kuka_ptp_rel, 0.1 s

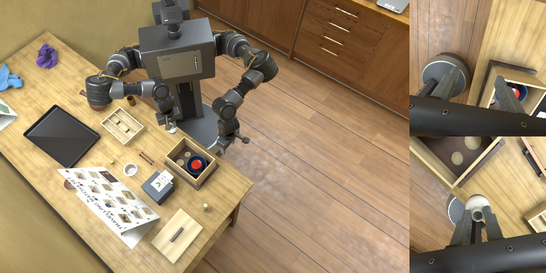R joints 121 15 -105 126 -67 21 11, 399 -99 172, 1 0 -100, 17 -98 0, 22. L joints 120 14 -120 89 -69 29 23, 568 154 181, 1 1 -100, 65 -76 0, 61. Torso joints 653. Base. Camera 1164 4 1453, -47 4 -88, 17 98 -5

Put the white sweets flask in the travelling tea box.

R: PTP_REL {A1 0.11, A2 -1.71, A3 -0.36, A4 -5.49, A5 -1.08, A6 1.65, A7 0.76}
R: GRIP(18.1)
L: GRIP(60.3)
